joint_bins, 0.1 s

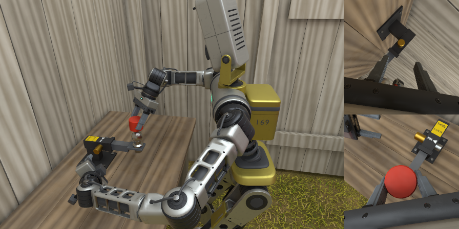R joints 82 21 -68 118 -115 92 52, 415 27 214, 43 32 -84, 61 -79 2, 55. L joints 56 57 -65 79 -28 53 27, 539 193 136, 29 -93 -23, 49 -6 87, 55. Torso joints 388. Base. Camera 172 907 729, 9 -88 -47, -100 -9 -3

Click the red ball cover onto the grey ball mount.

126 129 126 129 125 126 128 103 128 128 128 128 128 128 128 126 128 128 128 128
